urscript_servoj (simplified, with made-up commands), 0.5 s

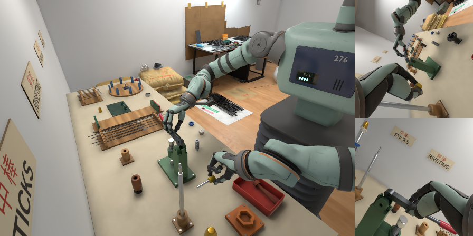R joints 17 57 -20 124 30 -57 80, 516 -254 182, 46 25 -85, 89 -8 46, 7, tips 13 28 104, 17 48 105, 3 49 105. L joints 82 41 -83 86 120 -31 -48, 535 -27 162, 28 -22 -93, 9 97 -21, 4, tips 13 -28 104, 13 -52 105, 5 -38 52. Torso joints 254. Camera 806 206 578, -48 -70 -53, -81 58 -4
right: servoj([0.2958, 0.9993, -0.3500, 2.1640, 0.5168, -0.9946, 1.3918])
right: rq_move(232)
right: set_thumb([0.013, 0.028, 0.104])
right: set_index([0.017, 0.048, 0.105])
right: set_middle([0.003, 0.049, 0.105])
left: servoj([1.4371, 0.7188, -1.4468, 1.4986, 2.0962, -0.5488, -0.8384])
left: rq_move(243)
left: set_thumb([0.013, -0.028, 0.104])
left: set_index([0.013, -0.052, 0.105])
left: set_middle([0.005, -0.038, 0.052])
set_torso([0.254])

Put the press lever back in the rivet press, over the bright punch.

right: servoj([0.4835, 1.0728, -0.4251, 2.0939, 0.9538, -1.2454, 1.4294])
right: rq_move(255)
right: set_thumb([0.015, 0.042, 0.099])
right: set_index([0.017, 0.038, 0.102])
right: set_middle([0.004, 0.045, 0.103])
left: rq_move(255)
left: set_thumb([0.013, -0.037, 0.102])
left: set_index([0.014, -0.045, 0.103])
